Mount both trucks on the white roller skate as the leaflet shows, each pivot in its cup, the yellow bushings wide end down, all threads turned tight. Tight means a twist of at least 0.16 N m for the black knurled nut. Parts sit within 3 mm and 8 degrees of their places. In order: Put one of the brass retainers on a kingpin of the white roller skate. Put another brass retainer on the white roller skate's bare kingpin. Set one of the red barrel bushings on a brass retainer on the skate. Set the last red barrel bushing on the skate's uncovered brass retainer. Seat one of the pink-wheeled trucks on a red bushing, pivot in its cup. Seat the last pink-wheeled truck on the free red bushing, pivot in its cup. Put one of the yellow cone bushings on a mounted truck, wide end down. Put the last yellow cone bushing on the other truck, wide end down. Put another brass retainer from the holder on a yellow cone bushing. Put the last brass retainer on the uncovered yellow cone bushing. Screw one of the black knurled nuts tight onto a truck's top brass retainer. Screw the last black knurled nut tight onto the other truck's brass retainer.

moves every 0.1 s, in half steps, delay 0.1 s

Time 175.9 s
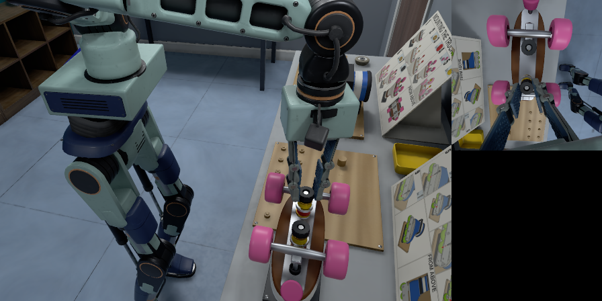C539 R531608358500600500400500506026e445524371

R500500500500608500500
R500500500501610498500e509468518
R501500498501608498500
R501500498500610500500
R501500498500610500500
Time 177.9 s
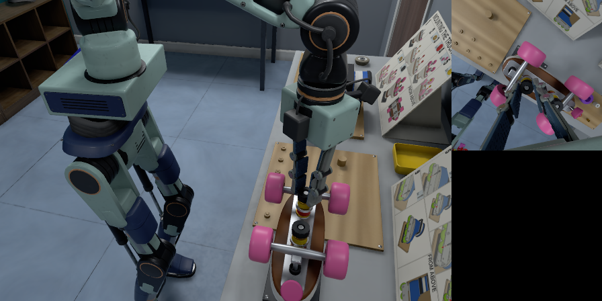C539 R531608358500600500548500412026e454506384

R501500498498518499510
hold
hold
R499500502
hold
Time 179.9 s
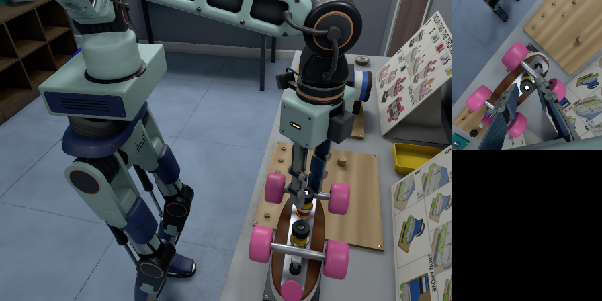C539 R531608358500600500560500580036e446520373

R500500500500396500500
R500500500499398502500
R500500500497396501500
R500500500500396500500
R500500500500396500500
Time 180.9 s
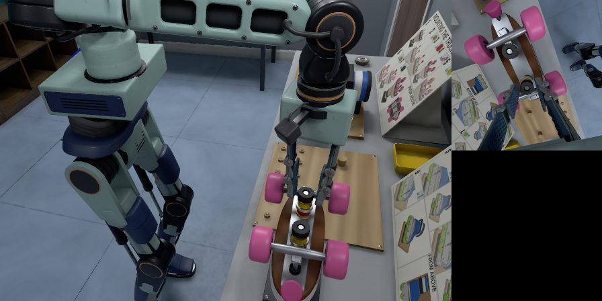C539 R531608358500600500405500531036e444530368

R498502499500398500500e499496502
R498500499500406500500
R500500500498418499500
R500500500498452499500
hold
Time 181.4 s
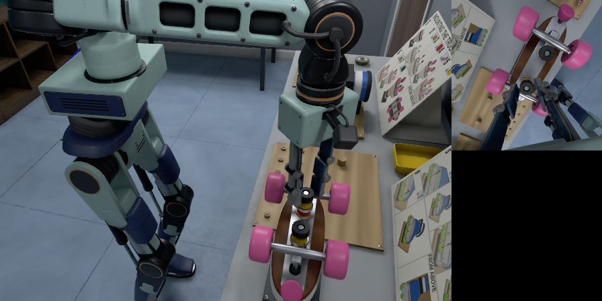C539 R531609357500600500414500449036e443531368

hold
R500500500500500500464
hold
hold
hold
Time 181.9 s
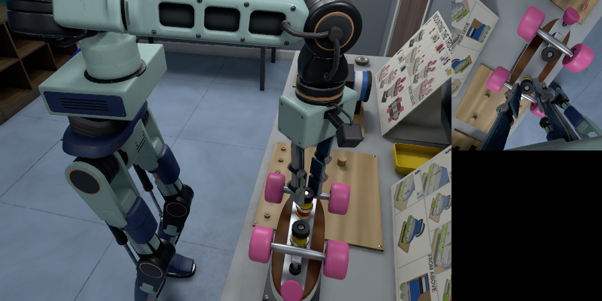C539 R531608358501600499416500446026e443531368

hold
hold
hold
hold
R500500500502536501500
R500500500502572501500
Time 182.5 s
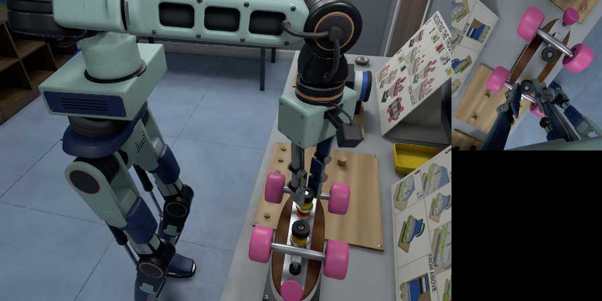C539 R531608358501600500414500449026e443531368

R500500500500592500500
R500500500500600500500
R500500500500606500500
R500500500500606500500
R500500500500602500500
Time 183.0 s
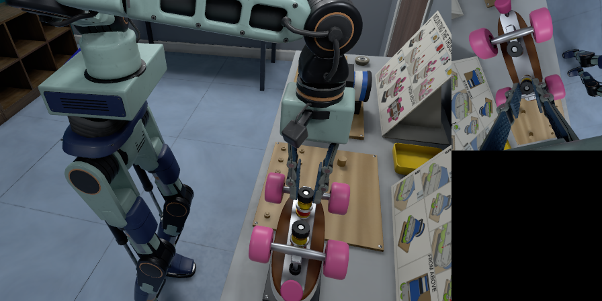C539 R531609358500600500412500547026e445524371

R500500500500602500500
R500500500500606500500
R501500498501604498500
R501500498501602498500
R501500498500604500500
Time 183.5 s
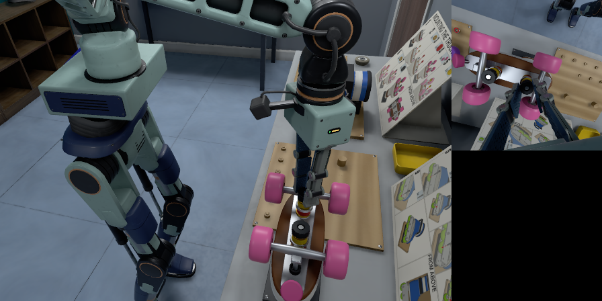C539 R531609358500600500490500599026e447518375

R501500498500606500500
R501500498500604500500
R501500498500602500500
R501500498501604498500
R501500498501604498500
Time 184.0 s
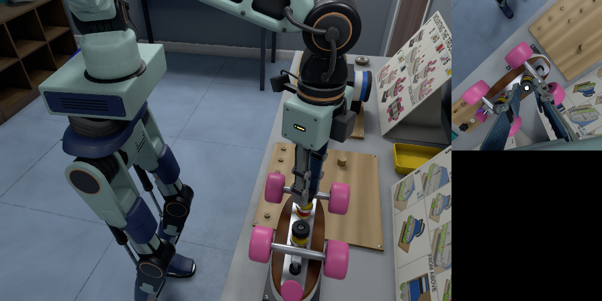C539 R531609358500600500571500570026e450512378

R501500498500606500500
R501500498500604500500
R501500498499604497500e506486512
R501500498498604499500e498496504
R501500498501604498500
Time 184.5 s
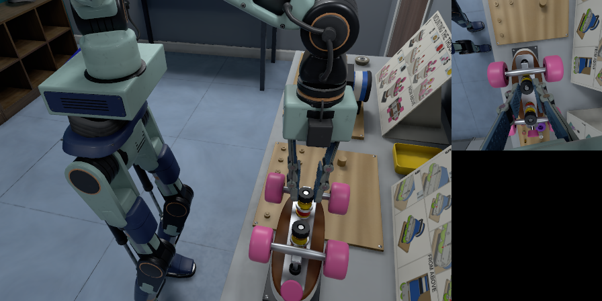C539 R531609358500600500598500479026e453507383

R501500498501608498500e498500499
R502500501500606500500
R502500501500596500500
R502500501499584497500
R501500498499550497500
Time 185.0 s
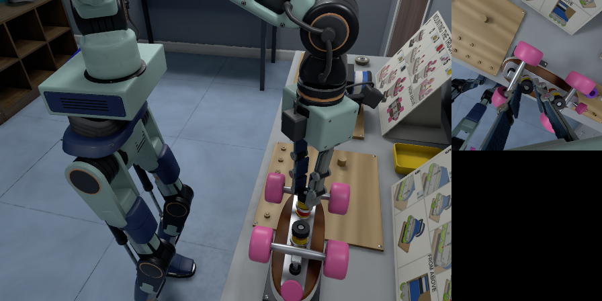C539 R531609358500600500534500406026e455505386

R501500498500518500510
R501500498500504500509
hold
hold
hold
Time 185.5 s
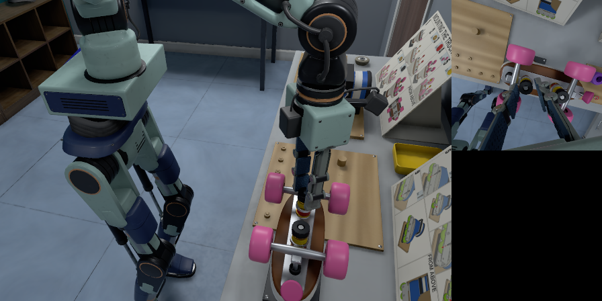C539 R531609357500600500526500403035e455504386

hold
R500492500
R499482502
R498470504
R496458505500500500525
R489448510
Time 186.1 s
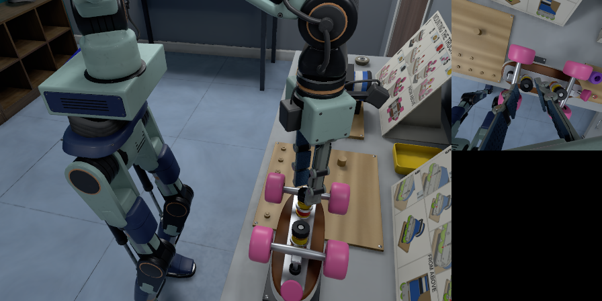C539 R530605358501600500526499403035e454503387

R478442518
R467442527
R464444534
R461452535
R465464532
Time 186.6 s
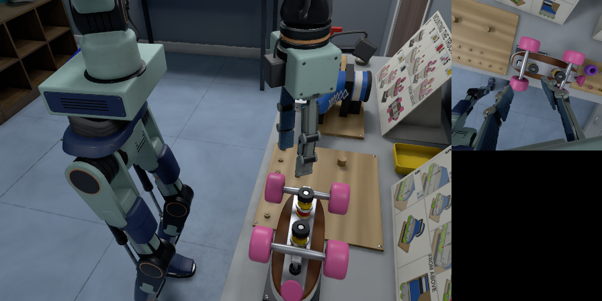C539 R523589365501600499526499403060e444490397

R474478523
R482486514
R492494507
hold
hold
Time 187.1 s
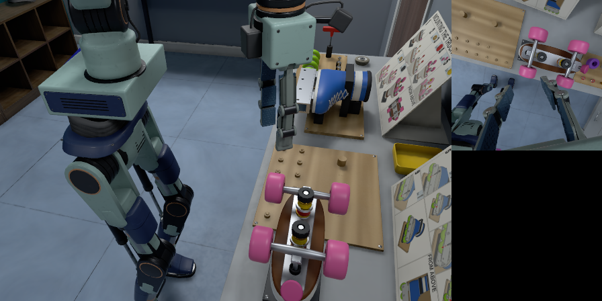C539 R517584369501600499526499403060e440486401

hold
hold
hold
hold
hold
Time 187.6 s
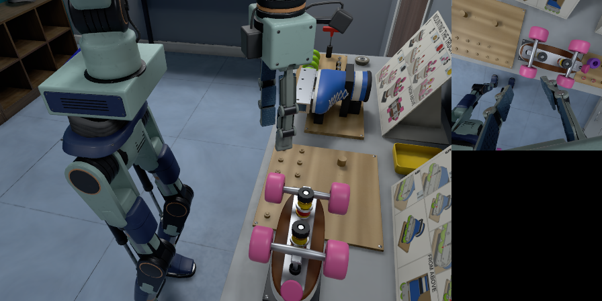C539 R517584369501600500526500403060e440486401

hold
hold
hold
hold
hold
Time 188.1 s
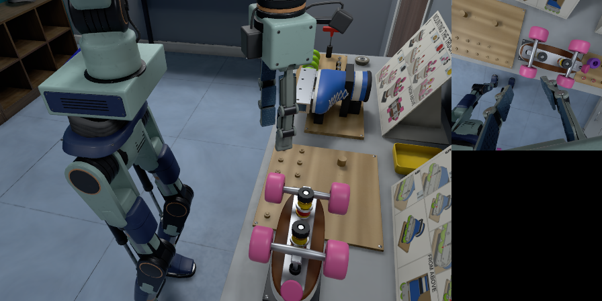C539 R517584369500600500526500403060e440486401

done
